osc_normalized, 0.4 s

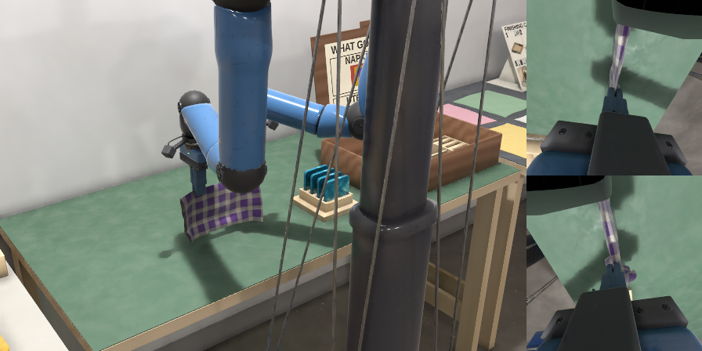R 412 0 955, 0 0 -100, 100 0 0, 2. L 412 136 956, 0 0 -100, -100 0 0, 2. Base. Camera -880 863 1678, 74 -53 -42, -59 -81 -1

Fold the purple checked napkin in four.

[0.023, -0.003, 0.030, 0.000, 0.000, 0.000, 0.95, 0.023, 0.001, 0.032, 0.000, 0.000, 0.000, 0.94, 0.000, 0.000, 0.000]
